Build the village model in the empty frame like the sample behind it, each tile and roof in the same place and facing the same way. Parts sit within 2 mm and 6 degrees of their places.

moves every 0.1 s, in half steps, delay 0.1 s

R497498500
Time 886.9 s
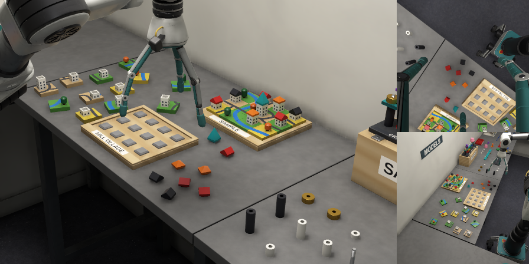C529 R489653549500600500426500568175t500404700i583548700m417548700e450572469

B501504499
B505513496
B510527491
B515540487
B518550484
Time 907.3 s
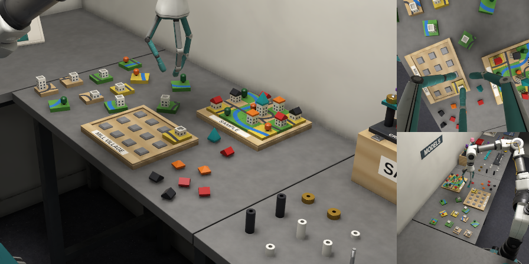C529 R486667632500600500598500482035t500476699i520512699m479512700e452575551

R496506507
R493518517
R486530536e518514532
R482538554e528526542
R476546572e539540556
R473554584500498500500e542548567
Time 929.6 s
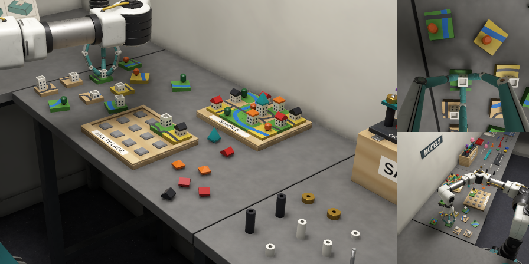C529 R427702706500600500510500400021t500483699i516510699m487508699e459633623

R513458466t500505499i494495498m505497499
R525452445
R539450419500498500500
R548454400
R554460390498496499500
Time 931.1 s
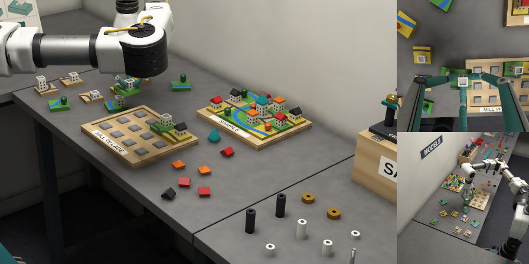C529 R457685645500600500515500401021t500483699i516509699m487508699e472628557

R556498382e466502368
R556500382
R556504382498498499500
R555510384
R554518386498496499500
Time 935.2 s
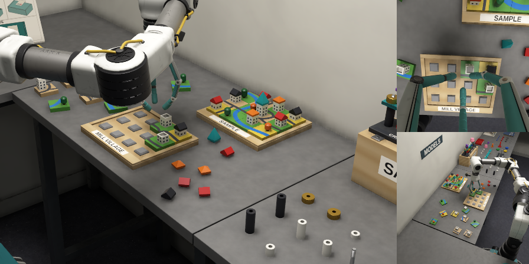C529 R475687625499600499525499403034t500476699i520512700m480512700e467629538

R460490634501484498500
R462492635503484499500
R462494635503484499500
R460498634502484501500
R460500634500484500500e496490628
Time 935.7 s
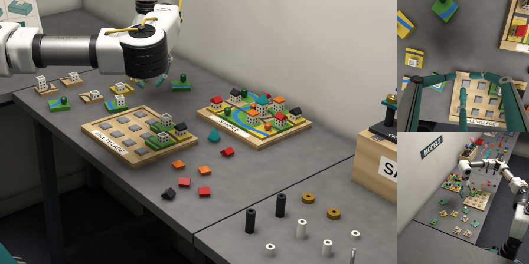C529 R466686657500600500536500407034t500476699i520512700m480512700e473627573

R460504634501484498500e488492630
R462506635501486498500
R460510634501486498500
R461516633503486499500
R460522630503488499500
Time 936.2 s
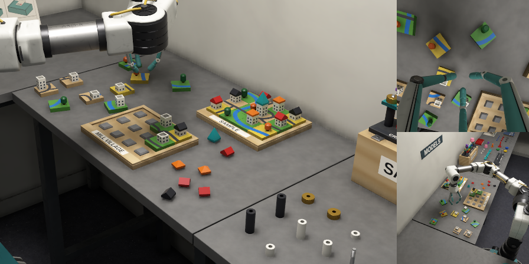C529 R458687686500600499547499412034t500476699i520512700m480512700e469626603

R466530617503490499500
R470538598
R479540567
R485538540
R494524518
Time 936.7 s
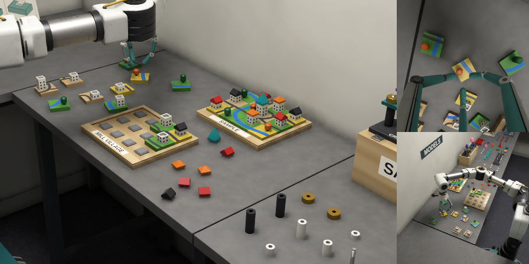C529 R452695708499600499552500414034t500476699i520512700m480512700e461630621

hold
hold
hold
R497512501
R497524501
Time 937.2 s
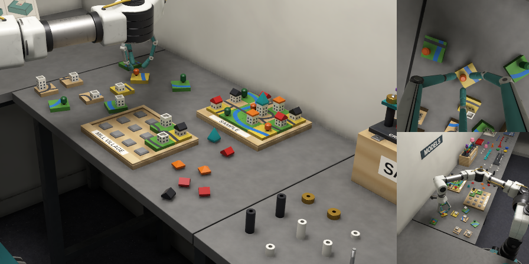C529 R452697710500600500552500414034t500476699i520512700m480512700e461631621

R496528500
R496520500
hold
R497502501
hold
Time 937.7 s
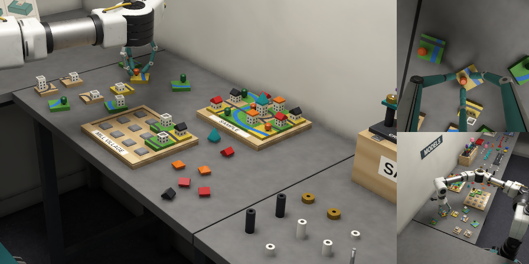C529 R452702710500600500552500414034t500476699i520512700m480512700e461633621

hold
Rt500505500i495497500m505497500
Rt500511500i490495500m510494500
Rt500503499i496497499m504497499
Rt500507498i490494497m510494497
Rt500503500i498498500m502499500
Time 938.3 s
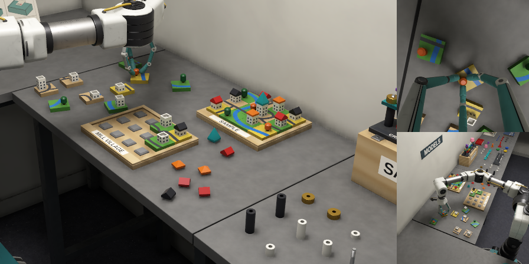C529 R452702710500600500552500414019t500483699i513508699m487508699e461633621

Rt500503500i497498499m503498499
Rt500505498i492496497m508496497
Rt500506498i490495496m510494496
R498490499m509495497
R499476495
R501458482500504500500
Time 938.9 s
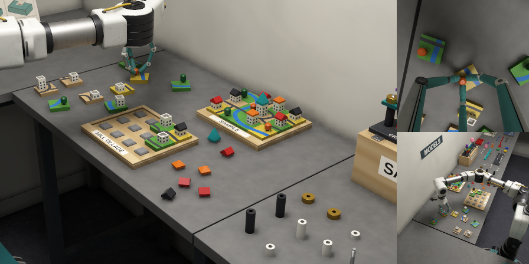C529 R452702710500600500552500414014t500486699i511506698m489506698e461632621

R504440463500514500500
R507432434500530500500
R511434407500546500500
R517442385498560499500
R519452374497574501500
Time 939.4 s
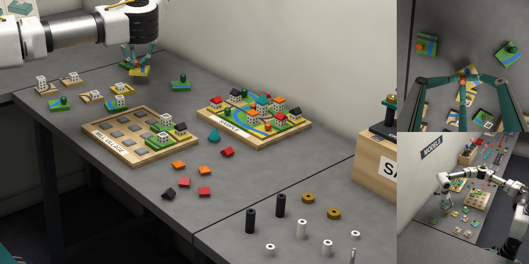C529 R454690698500600501534501406014t500486699i511506698m489506698e467627607

R519462370497584501500
R518470369499590502500
R519476367497592501500
R520480365497592501500e514496367
R520486365497590501500e506498364
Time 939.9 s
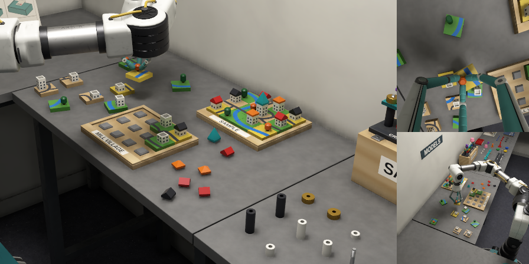C529 R459683669500600500472500404014t500486699i511506698m489506698e473625580

R517490366497590501500e498498362
R517492366497590501500
R519496367498590499500
R520500365498590499500
R520502365497592501500
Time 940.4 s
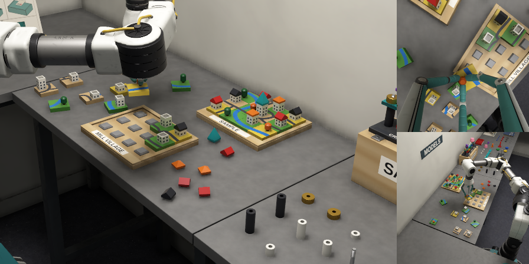C529 R463681643500600500423500437014t500486699i511506698m489506698e472625556

R520506365499592502500
R519510367499590502500
R519518367498586499500
R518524369498576499500
R517530377497562501500
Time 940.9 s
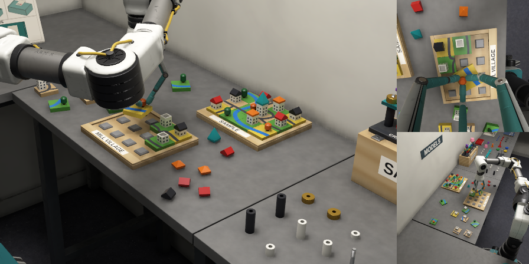C529 R468684611500600500400500505014t500486699i511506698m489506698e458629521

R515536393499548502500
R511540418500532500500
R506540447498516499500i491496497m509497497
R500530472
R499516490
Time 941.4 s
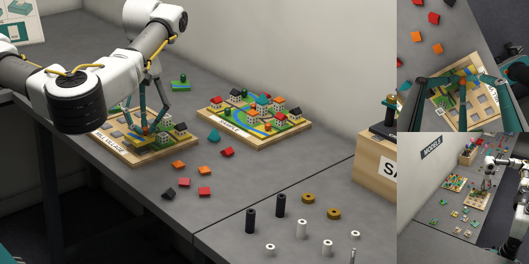C529 R471693591500600500406500533014t500486699i512506699m489507698e447630507

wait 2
R497498501
hold
R497500501500502500500
R498504503500506500500
R500506504
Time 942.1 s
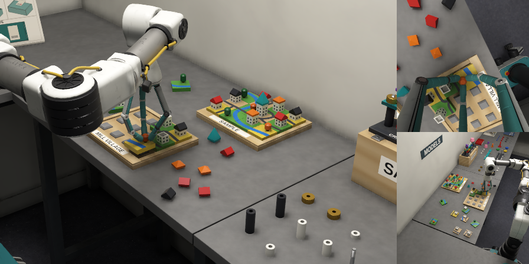C529 R471695591500600500406500534014t500487698i512507699m489507698e447630506

R500508504500504500500
R500508504
R500506504t500505498m508495497
R500506504
R499506502
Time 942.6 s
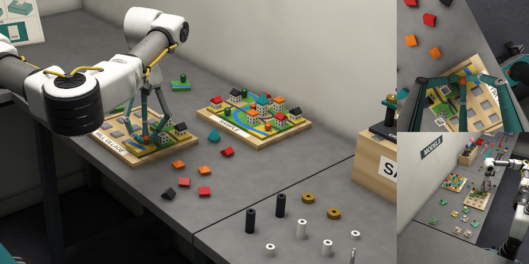C529 R472697591500600499407500536014t500487698i511507699m489507698e447631507

R497508501
R497508498
R497508498
hold
hold
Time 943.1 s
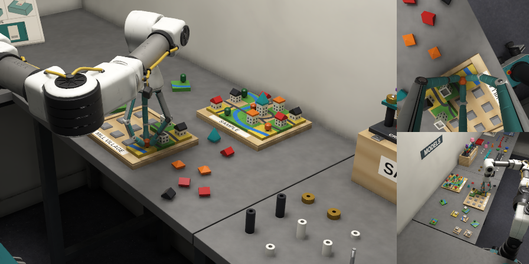C529 R472699591500600499407500536014t500486698i511507699m489507698e447631507

hold
R497498501t500503500i495498499m504498499
R497496501t500501500i500500501m500500501
Rt500499500i501501500m499501500
R497494501t500498500i501501500m499501500
R497480501t500498499i502501499m498501499
R493464503t500497500i502501500m498501500
R479448520501496498500t500494500i506504500m494503500
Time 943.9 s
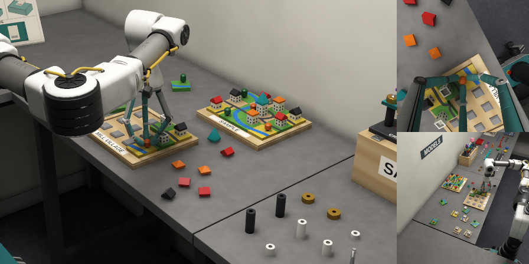C529 R472696591500600500407500536020t500483698i514508699m486508699e447631507

R458442540500492500500t500494501i506503501m494503501
R433444565500486500500m495503501
R415450584500480500500t500498501e553484564
R404460594500472500500i501501500e558484579
R400468599500468500500
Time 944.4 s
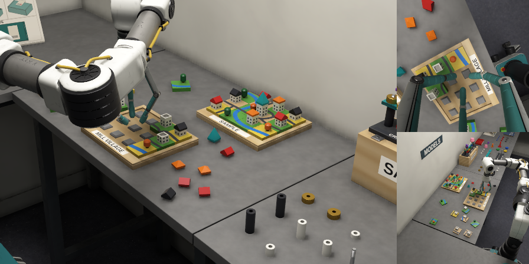C529 R459686605500600500403500525033t500477699i520511700m480512700e456628518

R399476600499464502500m499500500
R399482600499464502500
R396486601500464500500
R396488601502464501500e543482635
R396492601502464501500
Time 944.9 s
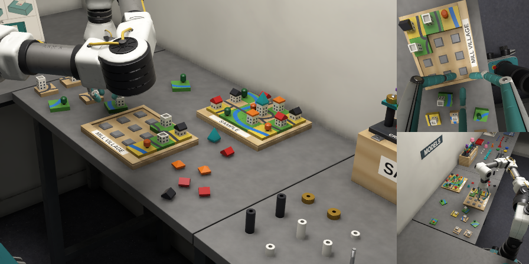C529 R438682627501600499400501499034t500477700i520512700m479512700e470625547

R397494599502464501500
R397496599502464501500
R399498600502464501500
R398502602502464501500e490486654
R396506601500464500500e481492654
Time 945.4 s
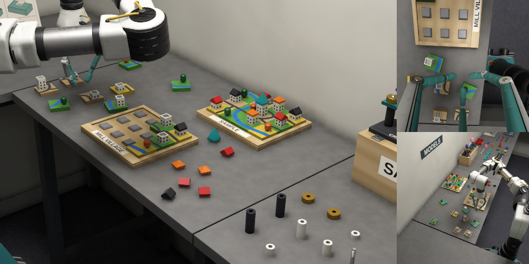C529 R416682649500600500404500472034t500477700i520512700m479512700e472621583

R396508601500464500500e470494649
R397512599500466500500e458500645
R400518599502468501500
R401526597502472501500
R411532587502478501500
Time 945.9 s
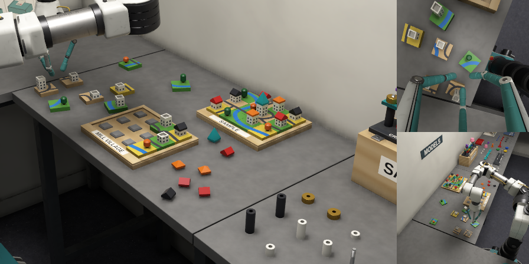C529 R395685670500600499414500449034t500477700i520512700m479512700e463621616

R424538573502484501500
R447540550
R466536531
R485524514
hold
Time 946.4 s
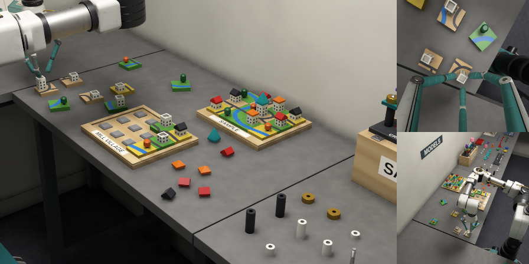C529 R384693681500600499418500443034t500477700i520512700m479512700e455625629

hold
hold
hold
R497512501
R497524501
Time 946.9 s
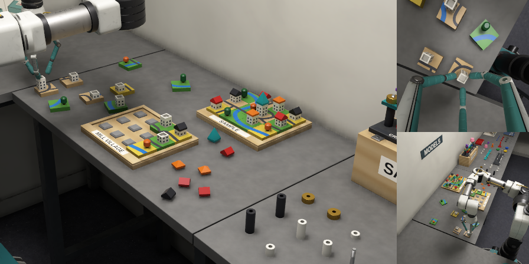C529 R384694681500600500418500443034t500477700i520512700m479512700e455625629

R498528499
R498520499
hold
R497504501
hold
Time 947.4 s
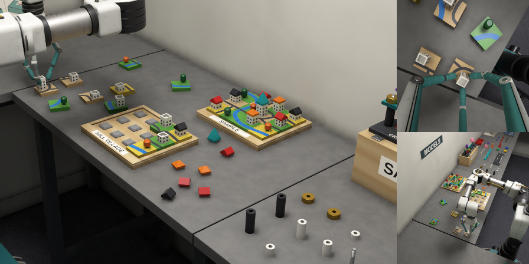C529 R384698681500600500418500443034t500477700i520512700m479512700e455628629

hold
hold
Rt500503500i498499500m503499500
Rt500505500i496497500m505498500
Rt500505500i496497500m505497500
Rt500505500i496497500m505497500
